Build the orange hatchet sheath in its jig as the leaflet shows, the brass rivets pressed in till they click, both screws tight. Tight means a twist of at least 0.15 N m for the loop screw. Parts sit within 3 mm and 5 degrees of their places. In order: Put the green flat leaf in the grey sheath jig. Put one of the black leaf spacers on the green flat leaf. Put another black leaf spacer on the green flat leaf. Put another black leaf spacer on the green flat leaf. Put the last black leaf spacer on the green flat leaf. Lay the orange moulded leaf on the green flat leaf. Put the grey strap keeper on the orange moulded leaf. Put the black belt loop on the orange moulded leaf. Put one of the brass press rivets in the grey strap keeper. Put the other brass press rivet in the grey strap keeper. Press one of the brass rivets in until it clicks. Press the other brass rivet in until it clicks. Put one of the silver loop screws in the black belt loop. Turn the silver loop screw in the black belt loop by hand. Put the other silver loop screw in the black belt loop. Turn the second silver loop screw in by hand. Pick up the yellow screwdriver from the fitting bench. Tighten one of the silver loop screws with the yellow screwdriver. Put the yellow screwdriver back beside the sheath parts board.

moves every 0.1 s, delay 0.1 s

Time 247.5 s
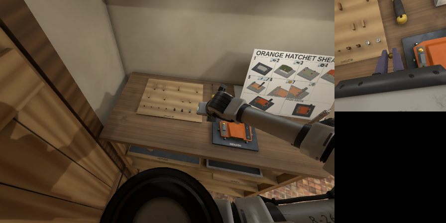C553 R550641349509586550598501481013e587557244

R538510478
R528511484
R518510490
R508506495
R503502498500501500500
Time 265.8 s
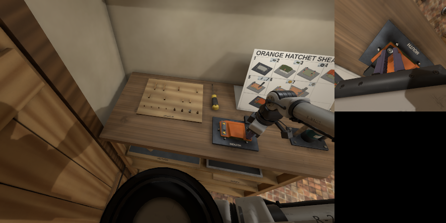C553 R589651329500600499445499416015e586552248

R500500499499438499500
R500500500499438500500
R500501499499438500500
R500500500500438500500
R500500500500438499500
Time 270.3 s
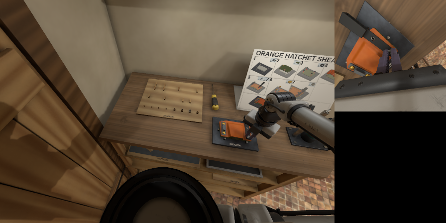C553 R589652329501600500550499413007e587557245

R499500500501561501500
R499500500501561501500
R499500501501562501500
R499500501500561501500
R499500501500558501500
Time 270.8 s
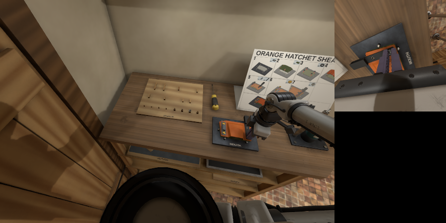C553 R589652329500600500446500416007e586552248

R500500501501551501510
R500499501501532500508
R499499500500513500500
R499500500
hold
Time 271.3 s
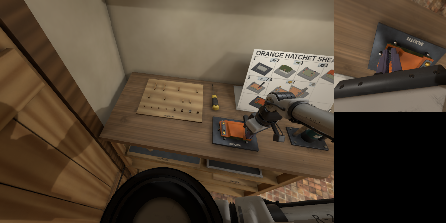C553 R589652329500600500408500461015e585549250

R501500500
hold
hold
hold
R500499500500479500500e502507495
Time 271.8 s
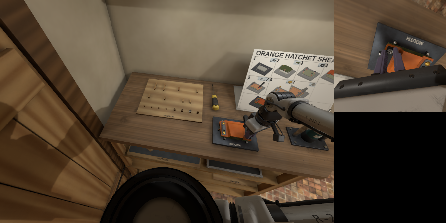C553 R589652329500600500408500461015e585549250

R500498500500458500500
R499498499499445500500
R499499500499441499500
R500500500500439499500
R500500500500438500500
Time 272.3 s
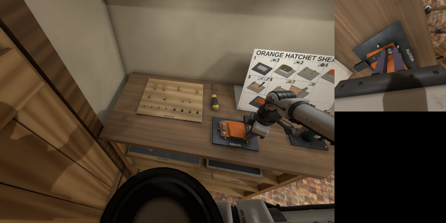C553 R589651329500600500475500403015e587553247

R500500499499438500500
R500500500499438499500
R500500500500438499500
R500501499500438500500
R500500499499439500500
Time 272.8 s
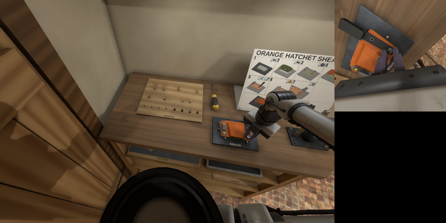C553 R589651329500600500575500434015e588558244

R500500500499439499500
R500500500500438499500
R500501500500438500500e502511495
R500500500499438500500
R500500500499438500500
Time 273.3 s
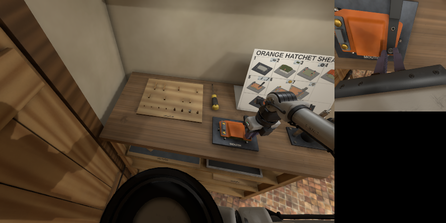C553 R589651329500600500593500537015e588562243

R501500500500438499500
R501500500500439500500
R500500500499439500500
R500500500499438500500
R500500501500438499500
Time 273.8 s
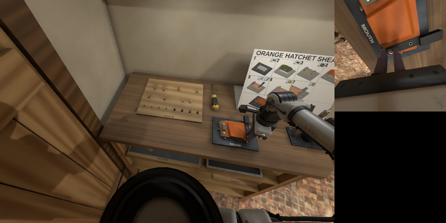C553 R589651328500600500510500600015e589564242

R501500500500439499500
R500502500499442500500
R500503500499449500485
R500502501500468500500
R500501500500487500500
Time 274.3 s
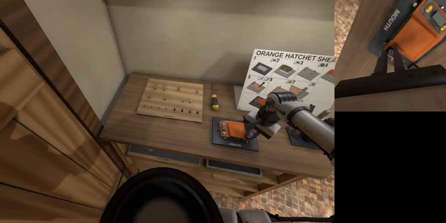C553 R590652329500600500428500569008e589566241

hold
R500500500500504500500
R500500500500521500500
R500500500500540500500
R500500499500554500500e500500499
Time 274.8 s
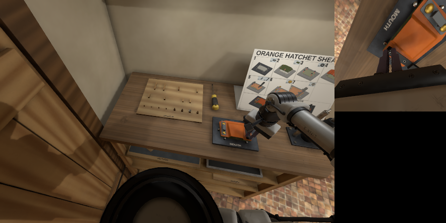C553 R590652329500600500448500585007e589566242

R500500499501559500500
R500500499501561500500
R500500499501562501500
R500500499500562501500
R499500499500562501500
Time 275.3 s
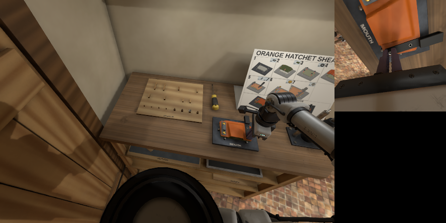C553 R589652329500600501551499586007e589565242

R499500499500562500500
R499500499500562500500
R499500499500562501500
R499500499500562501500
R498500499500562501500
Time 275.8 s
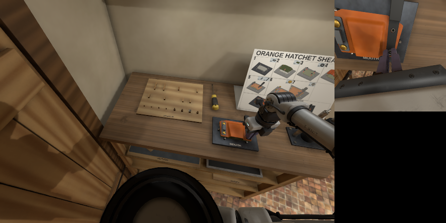C553 R589652329500600500600500494007e588561243

R498500499500561501500
R498500500500561500500
R498500500500562500500
R498500500500562501500
R498500500501562501500e499496503
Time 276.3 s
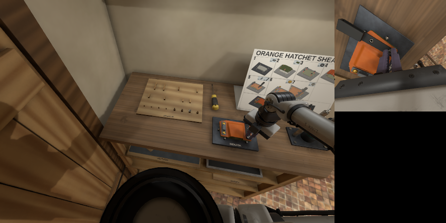C553 R590652329501600500540499408007e587557245

R498500500501562501500
R498500501500561501500
R499500501500561501500
R499500501501561501500
R499500501501558501500
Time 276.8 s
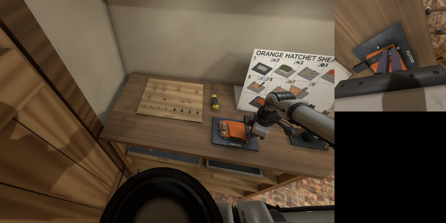C553 R589652329500600499437500422007e587553247

R499500501501551501510
R500500501500532500508
R500500501500513500500
hold
hold
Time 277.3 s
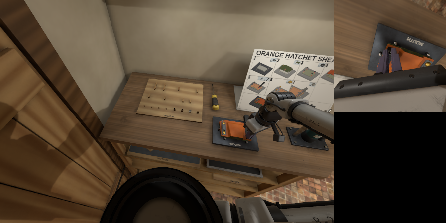C553 R589652329500600499408500461015e586551249

hold
R500500500500496500500
R500498500500479500500
R499497500500460500500
R499498499500446499500e503510493
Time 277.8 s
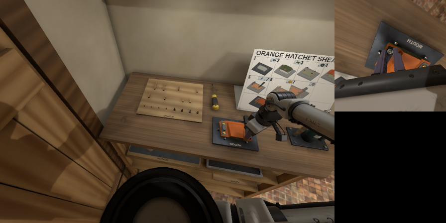C553 R589651329500600500422499437015e586552248

R500500499499441499500
R500500500499439500500
R500500500499438500500
R500500500500438499500
R500500499500438499500
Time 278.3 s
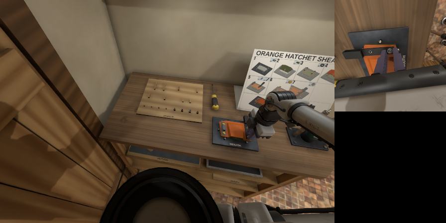C553 R589651329500600499519499402015e587557245

R500500499500439500500
R500500500499439500500
R500500500499438499500
R500500500500438499500
R500501499500438500500e502511495
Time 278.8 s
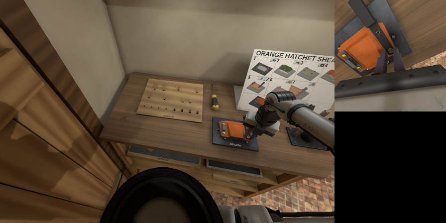C553 R589651328501600500596499472015e588560243

R500500500499438500500
R501500500499438499500
R501500500500439499500
R500501500500439500500
R500500500499438500500
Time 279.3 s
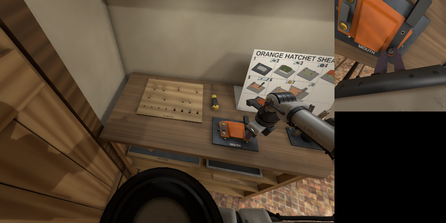C553 R589652329500600501569499572015e589564242

R500500500499438500500
R500500500499438500500
R501500500500439500500
R501500501500439499500
R500502500500442499500e501509499
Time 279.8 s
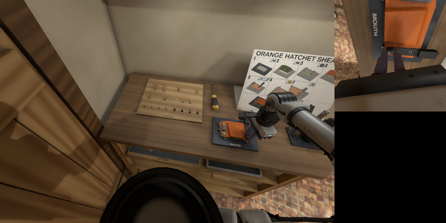C553 R590652329500600500467500594015e589566241

R499503501499448500485
R500502500499468500500
R500500501500487500500
hold
R500500500
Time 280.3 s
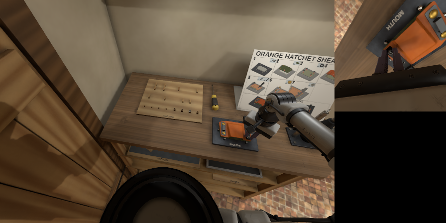C553 R590653329500600500426500567008e589568241

hold
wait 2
R500500500500521500500
R500500500500543500500
R500500499501556500500
R500500499501559500500
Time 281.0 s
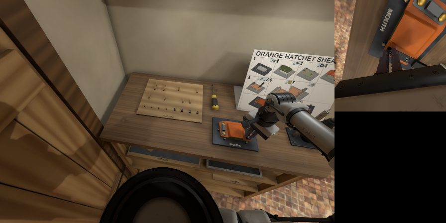C553 R589653329500600500467500594007e589567242

R500500499500561501500
R500500499500562501500
R500500499500562500500
R500500499501561500500
R499500499501561500500
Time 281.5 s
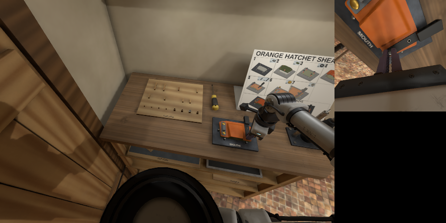C553 R589653329500600500568499573007e589565242

R499500499500562501500
R499500499500562501500
R499500499500562501500
R499500499500562501500
R498500499500562501500
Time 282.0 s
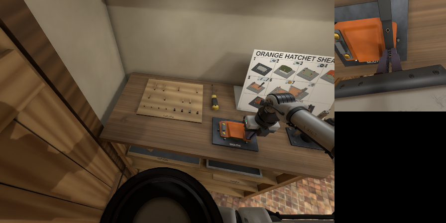C553 R590653329500600500596500472007e588562243

R498500499500561501500
R498500500500561501500e499496503
R498500500500562501500
R498500500500562501500
R498500500500562501500
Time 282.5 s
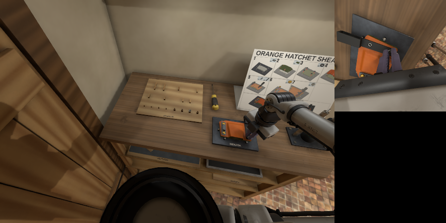C553 R589652329501600500519500402007e588558245

R499500500500562501500
R499500501501561501500
R499500501501561501500e498493504
R499500501501558500500
R499500501500551501510
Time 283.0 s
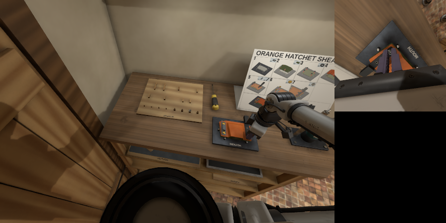C553 R589652329500600500422500437007e587554247

R500500501500532501508
hold
hold
R499500500500500500500
hold
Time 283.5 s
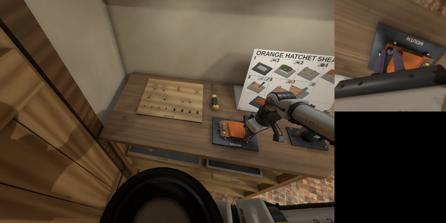C553 R589652329500600499408499461015e586552248

R500500499500497500500
R500498500500479500500
R500497500500459500500e502507494
R500498500500446499500
R500500499500441499500
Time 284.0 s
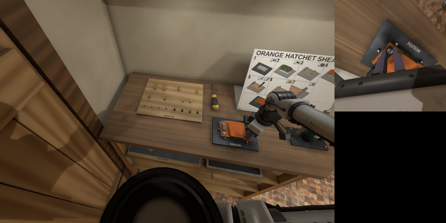C553 R589652329500600500437500423015e587555246

R499500500499439499500
R499500500499438500500
R500500500499438500500
R501500499500438500500
R500500500500439499500e502510495
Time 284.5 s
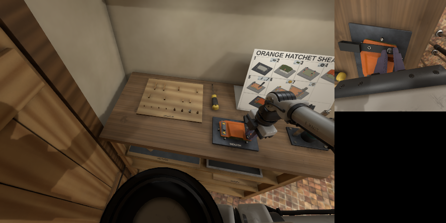C553 R589651329500600499540499408015e588558245

R500500500500439499500
R500500500500438499500
R500500499499438500500
R500501499499438500500
R501500500499438500500
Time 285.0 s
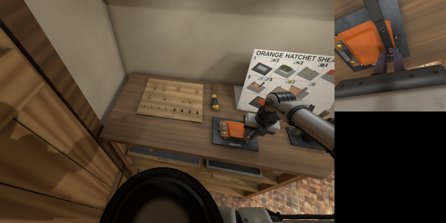C553 R589652328500600500600500493015e588562243

R501500500500438499500
R500500500500439499500
R500500500500439500500
R500500500499438500500
R501500500499438500500
